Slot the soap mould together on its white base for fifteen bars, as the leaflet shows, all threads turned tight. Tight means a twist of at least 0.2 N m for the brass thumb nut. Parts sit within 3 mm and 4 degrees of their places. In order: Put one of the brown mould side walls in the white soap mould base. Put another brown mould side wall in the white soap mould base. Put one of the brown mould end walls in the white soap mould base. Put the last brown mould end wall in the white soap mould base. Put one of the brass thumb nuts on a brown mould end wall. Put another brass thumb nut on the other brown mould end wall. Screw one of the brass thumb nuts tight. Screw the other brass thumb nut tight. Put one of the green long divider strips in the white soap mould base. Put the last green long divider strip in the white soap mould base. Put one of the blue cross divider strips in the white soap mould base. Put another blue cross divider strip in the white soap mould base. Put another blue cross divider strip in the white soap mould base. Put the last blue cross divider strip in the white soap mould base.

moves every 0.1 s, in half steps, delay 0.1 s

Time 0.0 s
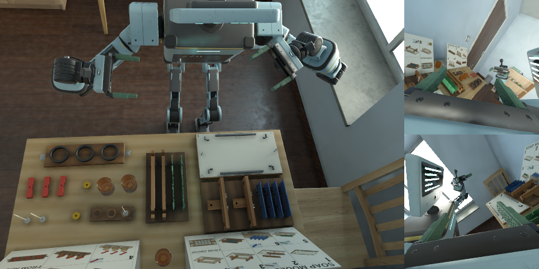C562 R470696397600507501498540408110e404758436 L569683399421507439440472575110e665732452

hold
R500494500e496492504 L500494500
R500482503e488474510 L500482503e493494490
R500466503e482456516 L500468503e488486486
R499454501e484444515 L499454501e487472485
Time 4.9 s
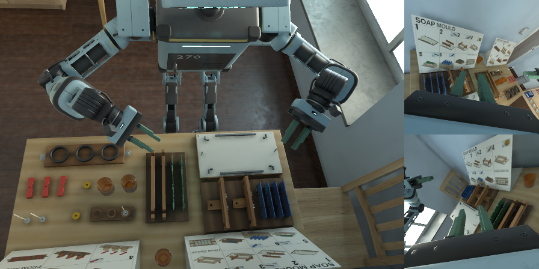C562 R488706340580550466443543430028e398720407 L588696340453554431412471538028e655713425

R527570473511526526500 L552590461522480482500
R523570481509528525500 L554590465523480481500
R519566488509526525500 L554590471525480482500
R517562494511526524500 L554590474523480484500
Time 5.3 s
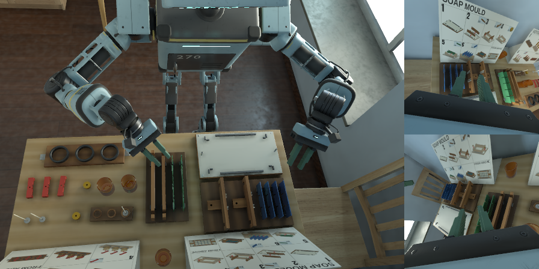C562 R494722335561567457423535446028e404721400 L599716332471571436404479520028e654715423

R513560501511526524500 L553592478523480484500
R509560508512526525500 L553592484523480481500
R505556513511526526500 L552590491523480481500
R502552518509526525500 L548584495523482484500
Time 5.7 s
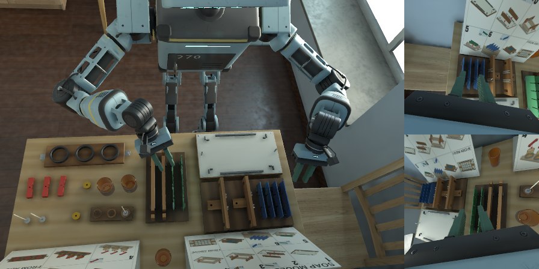C562 R496735336538580453409523465028e412723394 L611737328490584447401490502028e651717421

R498550526511524524500 L540568499519484485500
R494550527512524525500 L528548499514488488500
R491562522511524524500 L514524499
R493574513508522521500 L504508501501498499500
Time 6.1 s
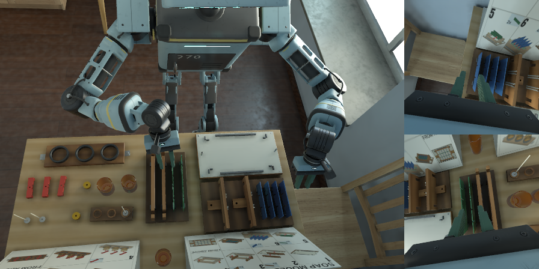C562 R495746341514588455402508484028e419725390 L619750328504591458400500491028e649719418

R496568499506514514500
R499550486
R501528487
hold
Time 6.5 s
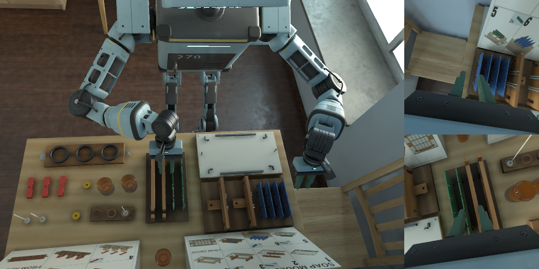C562 R494760340502590457400500493028e423729390 L619750328504591458400500491028e649719418

hold
hold
R494510492
R488522483
R488536478499498501500
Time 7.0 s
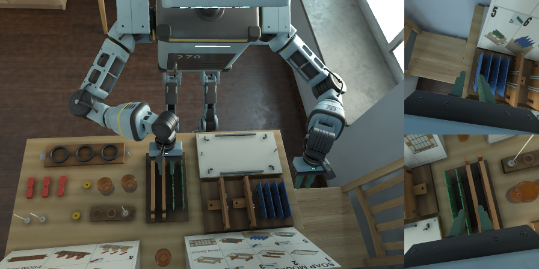C562 R494761339503590457400500493028e423730390 L619750328504591458400500491028e649719418

R492542476
R496542477
R501536482
R502526489
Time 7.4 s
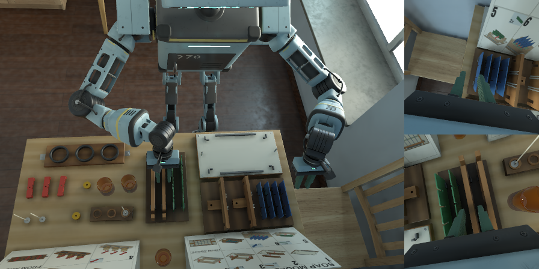C562 R492769334502590457400499492028e423732392 L619750328504591458400500491028e649719418

R501514493
R500506497
hold
hold
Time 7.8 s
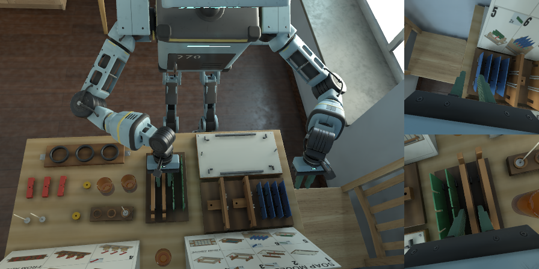C562 R492773332503590457400499492028e424733392 L619750328504591458400500491028e649719418

R499500499499500499471
hold
R500500500
hold
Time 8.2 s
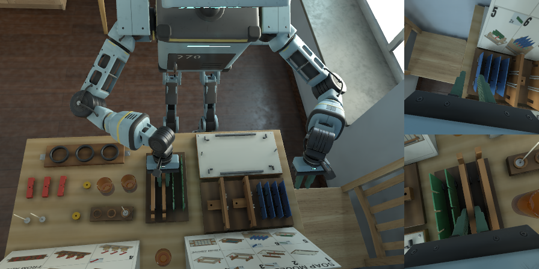C562 R492773332503590456400499492012e423734392 L619750328504591458400500491028e649719418

hold
R501500501500500500500
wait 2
R501478501
R503454500
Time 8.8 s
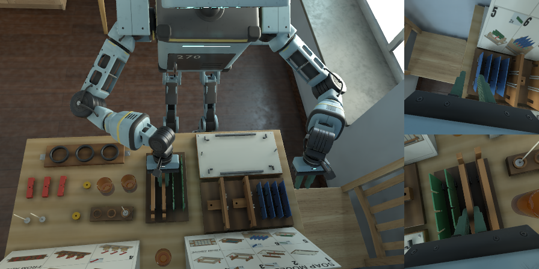C562 R492773332502590456400499492012e423734392 L619750328504591458400500491028e649719418

R508430500500494500500
R516422504500488500500
R531432507500478500500
R550456511500468500500
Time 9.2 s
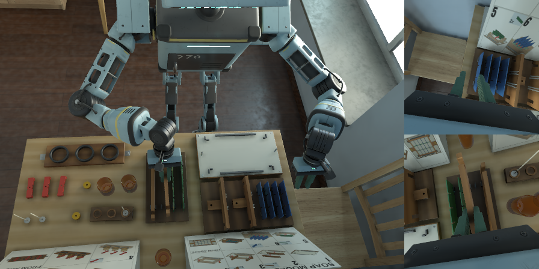C562 R495758333506590456401499486012e424729389 L619750328504591458400500491028e649719418

R561474513500464500500
R567484516500462500500
R569490517500460500500
R569496517500462500500
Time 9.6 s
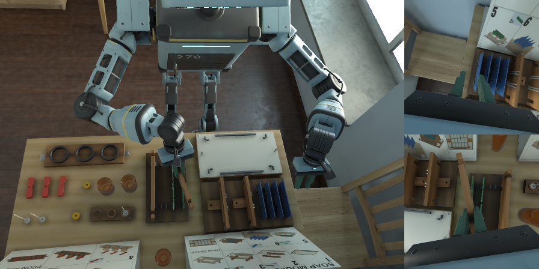C562 R508753336517590460409499459012e430726385 L619750328504591458400500491028e649719418

R567498516500462500500
R570498516501462499500
R569500517501462499500
R567500519499462499500
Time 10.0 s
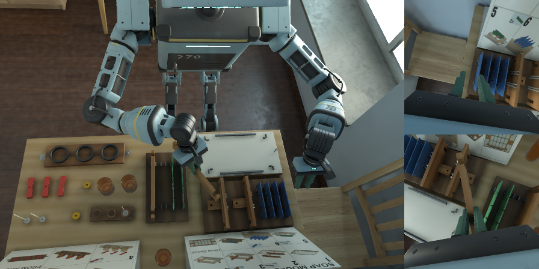C562 R524753339527591467424499434012e438725381 L619750328504591458400500491028e649719418

R567498519499462499500
R567498519500462500500
R567498519500462500500
R567498519500462500500
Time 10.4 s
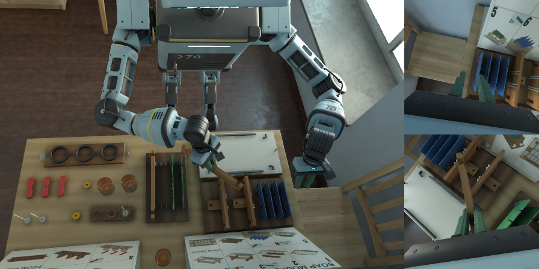C562 R538753343535591477447499415012e447724379 L619750328504591458400500491028e649719418

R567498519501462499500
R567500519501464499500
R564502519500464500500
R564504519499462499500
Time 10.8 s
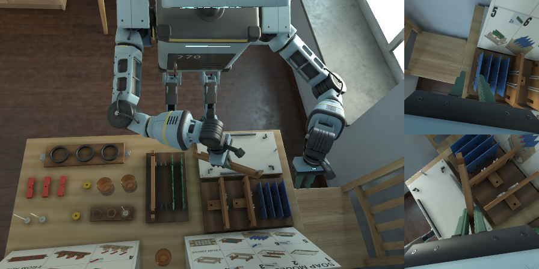C562 R553753347540591488473500404012e459723377 L619750328504591458400500491028e649719418

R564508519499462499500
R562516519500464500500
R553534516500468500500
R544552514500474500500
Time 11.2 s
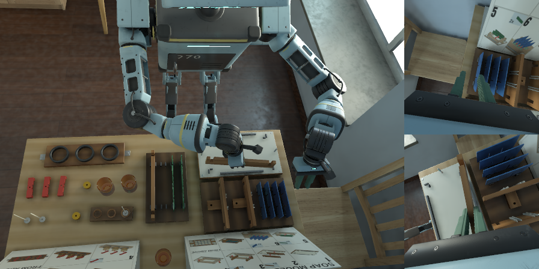C562 R567756351542591500501500400011e472721377 L619750328504591458400500491028e649719418

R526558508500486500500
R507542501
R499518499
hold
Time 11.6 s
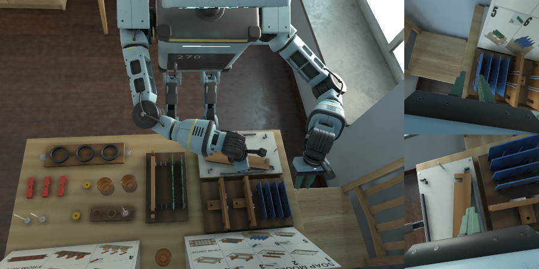C562 R571766352541591504510500401000e479724380 L619750328504591458400500491028e649719418

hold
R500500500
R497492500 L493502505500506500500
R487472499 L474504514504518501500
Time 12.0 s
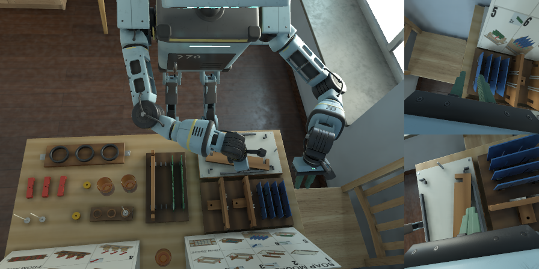C562 R571766352541591504510500400000e478724380 L619750328504591458400500491028e649719418

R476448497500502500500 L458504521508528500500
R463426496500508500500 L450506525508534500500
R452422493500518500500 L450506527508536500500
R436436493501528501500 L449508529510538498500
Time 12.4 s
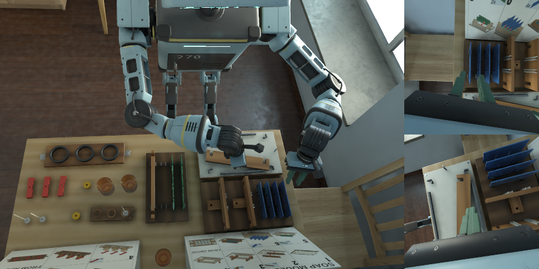C562 R565753351542591501505499400000e473720377 L610751333495593463401500513028e648720418

R419458493501534501528 L450506527508538497538
R408476494500538500500 L450506527508538497500
R405492494500538500500 L449506529508536497500
R405500494501538501500 L450508527508536497500
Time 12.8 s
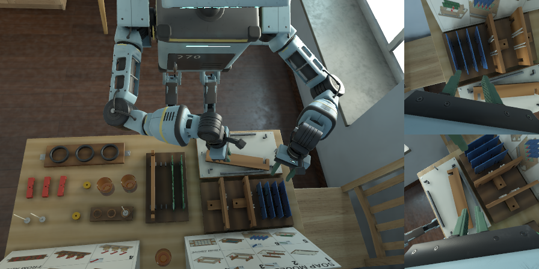C562 R547745350541591490478499402023e457718376 L599753339488595472409500541055e647720417

R405500494501538501500 L453508527510536495500
R404500495500536500500 L452506529510536495500
R402502497500536500500 L452506529507536495500
R402502497501538501500 L453506527505538494500
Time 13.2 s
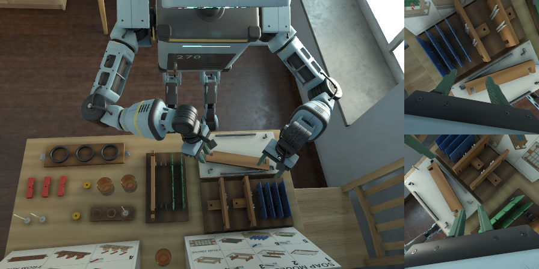C562 R526745349537590479452500412028e438720379 L588754345485597482423500564066e644721413

R404502495501538501500 L454506529507536493500
R404500495500536500500 L453506527507536493500
R402502497501536501500 L453508527505536494500
R402500497501538501500 L453506527505536494500
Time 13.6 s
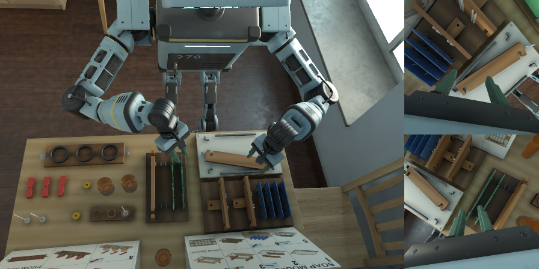C562 R505745349530590470429500429028e421720387 L578756351486599491444500583066e639721409

R409502498500536500500 L456506527505536491500
R428500498499526501500 L454508526503536491500
R450500498500518503500 L454510526503538491500
R476500497 L457510526503538491500
